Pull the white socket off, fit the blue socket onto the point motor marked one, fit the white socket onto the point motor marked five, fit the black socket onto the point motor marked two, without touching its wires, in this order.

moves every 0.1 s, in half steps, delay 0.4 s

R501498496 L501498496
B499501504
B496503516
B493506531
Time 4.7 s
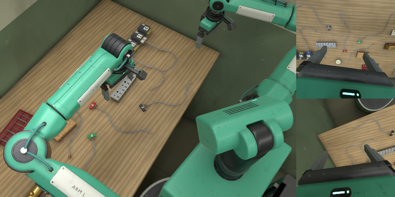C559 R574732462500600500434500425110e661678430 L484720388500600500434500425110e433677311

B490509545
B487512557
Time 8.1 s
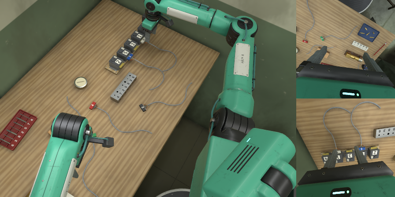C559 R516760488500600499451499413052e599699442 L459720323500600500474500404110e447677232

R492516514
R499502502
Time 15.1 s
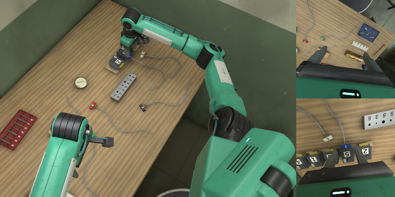C559 R493777476501600500448500415052e578734439 L459720323500600500474500404110e447677232

R501536498
R501534498
R502530499
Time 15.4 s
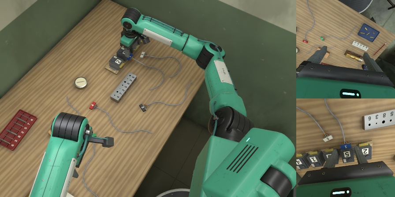C559 R492777476501600500448500414052e578734439 L459720323500600500474500404110e447677232

R503522497
R501512496
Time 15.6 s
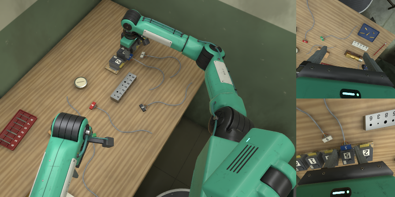C559 R493780476501600500448500414052e578735439 L459720323500600500474500404110e447677232

hold
hold
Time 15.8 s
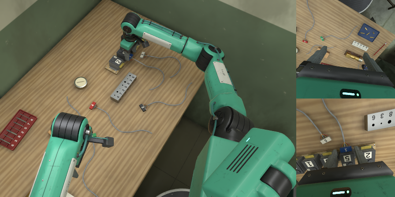C559 R492784476501600500448500414052e578737438 L459720323500600500474500404110e447677232

R502496499500500500460
R502496499500500500460
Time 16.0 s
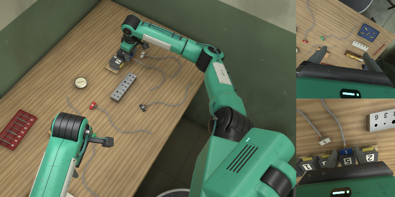C559 R493787476501600500448500414052e578738438 L459720323500600500474500404110e447677232

R503498497500500500460
R502498499502500501490
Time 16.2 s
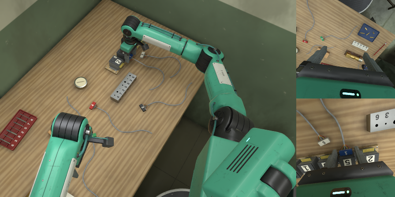C559 R492788476501600500448500414052e578738438 L459720323500600500474500404110e447677232

R502498499500500500490
R502498499500500500490
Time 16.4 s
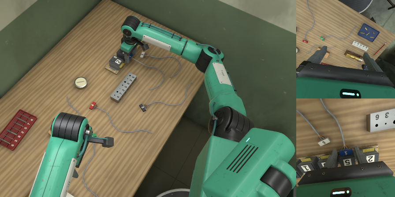C559 R492788476501600500448500414049e578738438 L459720323500600500474500404110e447677232

hold
hold
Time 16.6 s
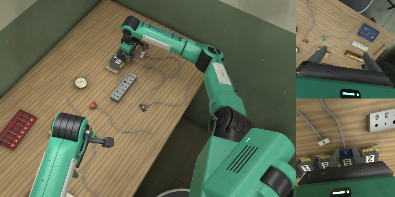C559 R492788476501600500448500414038e578738438 L459720323500600500474500404110e447677232

hold
hold
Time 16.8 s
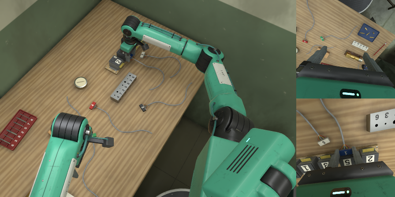C559 R492788476501600500448500414037e578738438 L459720323500600500474500404110e447677232

R506498495
R510498495501500498500
R513498491e503492503
R516496488499500498500
R519496487
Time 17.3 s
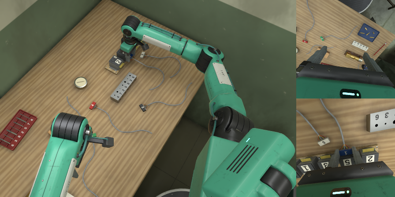C559 R492788476501600500448500414037e578738438 L459720323500600500474500404110e447677232

R520496487
R523498499
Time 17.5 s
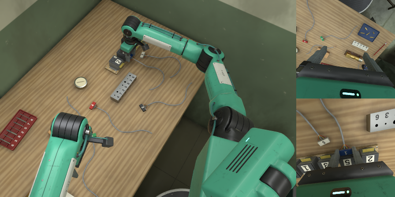C559 R492788476500600500448500414037e578738438 L459720323500600500474500404110e447677232

R531498514501500502500
R541496544
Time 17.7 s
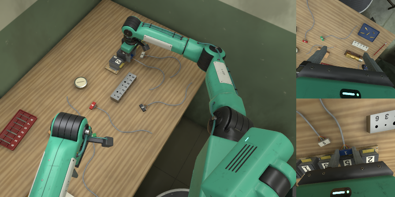C559 R493788475501600500448500414037e580736439 L459720323500600500474500404110e447677232

R552496572
R555496587
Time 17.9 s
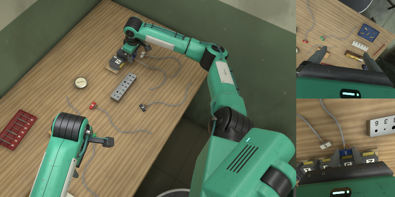C559 R496788474501600500448500414037e582735439 L459720323500600500474500404110e447677232

R555496589
R545496574
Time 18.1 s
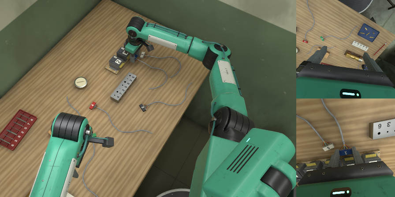C559 R499788476501600500448500414037e585733439 L459720323500600500474500404110e447677232

R530496553
R507496531
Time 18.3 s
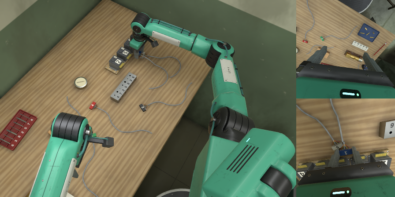C559 R504788483500600500448500414037e587731440 L459720323500600500474500404110e447677232

R492496519
R489498507
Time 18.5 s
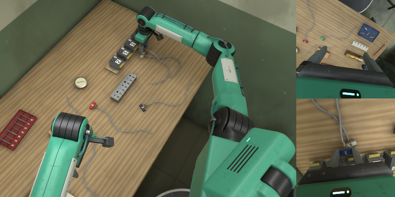C559 R510788494500600499448499414037e587730440 L459720323500600500474500404110e447677232

hold
hold
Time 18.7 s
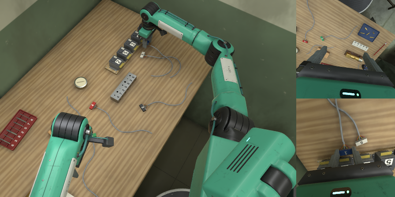C559 R513788500500600499448499414037e586730440 L459720323500600500474500404110e447677232

hold
hold
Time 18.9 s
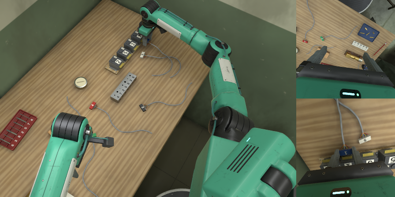C559 R513788503500600499448500414037e582731440 L459720323500600500474500404110e447677232

R499498498498500499500
hold
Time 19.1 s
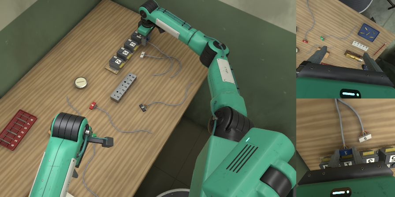C559 R512788503501600500448500414037e581731440 L459720323500600500474500404110e447677232

R496498499
R496496501
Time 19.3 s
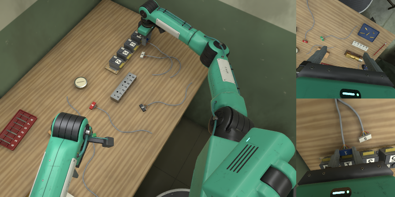C559 R512788503501600500449500414037e582731440 L459720323500600500474500404110e447677232

R494496500
R493498504501500502500
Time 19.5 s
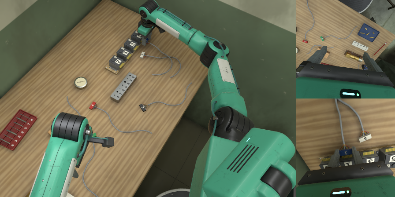C559 R512788503501600499448500414037e581731440 L459720323500600500474500404110e447677232

R490498505503500503500
R485498508
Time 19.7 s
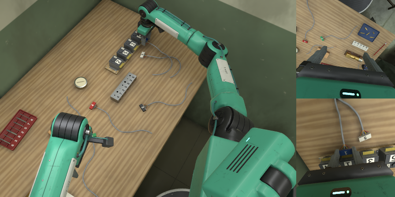C559 R511788503501600499449500414037e580732440 L459720323500600500474500404110e447677232

R483498509503500505500
R482498511
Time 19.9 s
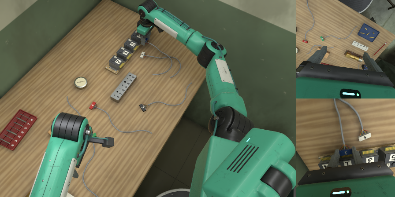C559 R511788503501600498449499414037e578732440 L459720323500600500474500404110e447677232

hold
hold
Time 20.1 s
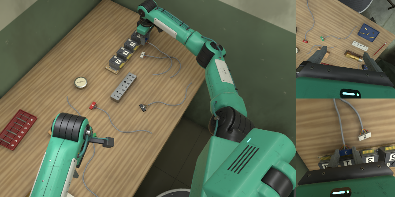C559 R510788504501600499449499414037e578733440 L459720323500600500474500404110e447677232

R494498505503500503500
R500498500
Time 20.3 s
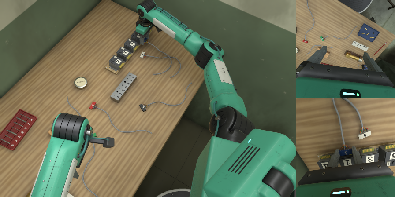C559 R509788504501600499449499414037e576733440 L459720323500600500474500404110e447677232

R505496497502500501500
R508496494
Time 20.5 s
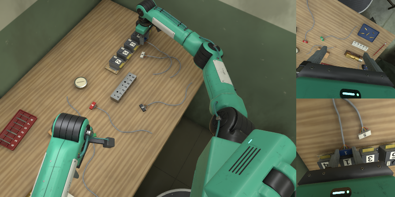C559 R509788504501600498449499414037e574733439 L459720323500600500473500404110e447677232

hold
hold
